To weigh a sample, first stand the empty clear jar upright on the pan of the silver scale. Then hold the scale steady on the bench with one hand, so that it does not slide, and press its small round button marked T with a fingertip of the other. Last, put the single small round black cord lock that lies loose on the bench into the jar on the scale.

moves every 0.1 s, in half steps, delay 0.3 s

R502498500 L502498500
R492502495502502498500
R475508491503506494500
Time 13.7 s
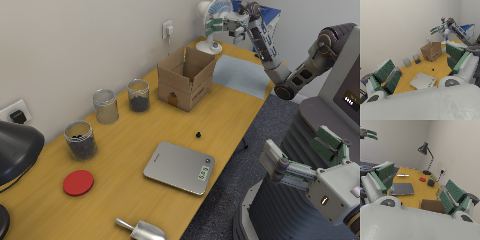C542 R543598473438506422422508562112e642670498 L558587329464507593593503536112e646658278

R451516483505512488500
R430522477508518485500
R418528474510522481500
R410532471512524479500
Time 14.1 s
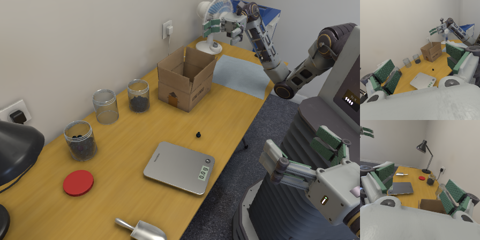C542 R537600471435511425425511566112e641668500 L558587329464507593593503536112e646658278

R408534471512524479500e447462543
R406534471512526479500e438460538
R406532471512526479500e428454533
R408530471512526479500 L504496498
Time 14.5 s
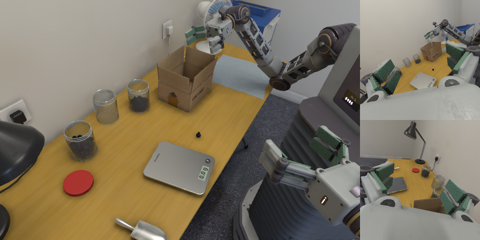C542 R518608465427527437438515577112e632661510 L558587329463507593593503536112e646658278

R412530473510524479500
R418530476510522481500
R422526476510520483500e419464490
R426524476510520485500e418472474
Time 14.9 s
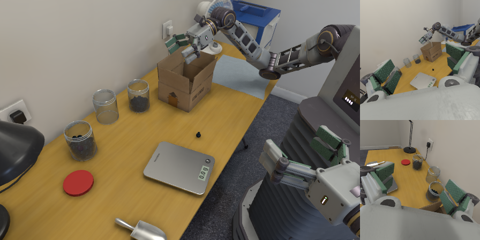C542 R498615459423543453455517588112e617651515 L558587329463507593593503536112e646657278

R426524476510520483500e416484453
R426524476510520483500e414490439
R422526474510520483500e414484433
R418528472510522481500e415476429
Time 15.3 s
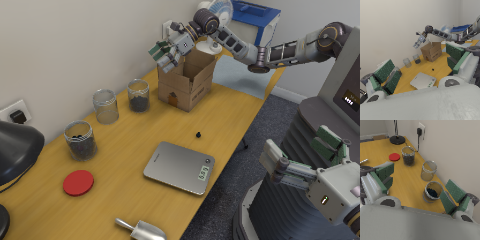C542 R481622454424556467470515594112e600645511 L558587329464507593593503536112e646657278

R414530471510524481500e415466421
R416534474510524481500e420464416
R422536478512522481500
R430540481512520481500
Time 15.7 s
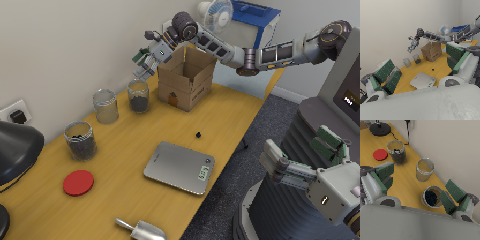C542 R463629448429569483487511599112e582640496 L558587329463507593593503536112e646658278

R437542486510520483500e446444438
R447544491508518485500e452438453
R462538500507514489500e465446466
R478530504505510492500e476462476
